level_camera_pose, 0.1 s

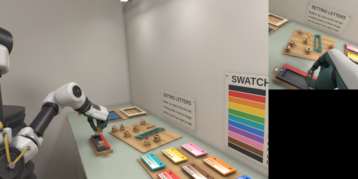R -175 306 835, -14 92 36, 92 -1 39, 7, tips 15 31 125, 16 62 126, 7 44 67, -10 41 59, -22 40 53. Base. Camera 409, -1 18 98, 100 7 0
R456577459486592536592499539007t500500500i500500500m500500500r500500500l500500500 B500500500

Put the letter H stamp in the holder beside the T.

R457579459485592536593500537000t501506499i501494498m500500501
